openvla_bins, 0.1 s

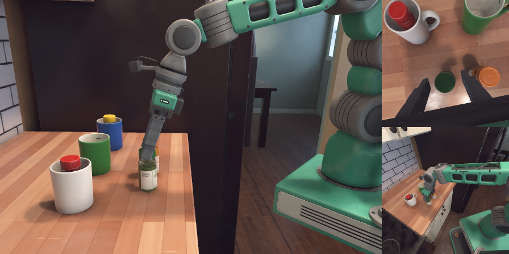R -102 50 657, -33 92 24, -12 -29 95, 62. Camera 1257, 3 -96 -29

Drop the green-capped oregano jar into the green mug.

128 128 128 128 128 129 53
